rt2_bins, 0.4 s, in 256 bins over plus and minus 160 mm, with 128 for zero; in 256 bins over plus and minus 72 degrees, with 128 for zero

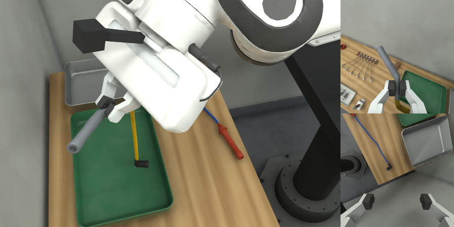R 590 -215 1047, 24 25 -94, 93 -32 15, 80. L 781 339 1233, 70 36 -62, 46 -89 0, 8. Camera 747 632 1557, -9 -63 -77, -99 17 -2

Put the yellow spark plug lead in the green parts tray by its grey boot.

0 128 128 128 128 128 128 0 146 103 76 127 128 117 254
